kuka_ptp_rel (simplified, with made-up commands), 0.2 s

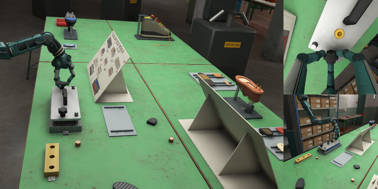R joints 26 23 82 -14 -67 -159, 515 -233 103, 0 0 -100, -70 71 0, 35, tips 0 -25 153, 23 13 153, -22 13 152. Torso joints 838. Base. Camera -485 -1200 746, 80 40 -44, 49 -86 11

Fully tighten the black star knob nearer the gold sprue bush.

PTP_REL {A1 0.01, A2 0.04, A3 -0.09, A4 0.01, A5 0.04, A6 0.00}
GRIP(19.7)
SET_thumb({thumb_x 0.0, thumb_y 2.8, thumb_z -1.5})
SET_index({index_x -2.6, index_y -1.9, index_z -1.5})
SET_middle({middle_x 2.7, middle_y -1.6, middle_z -1.8})
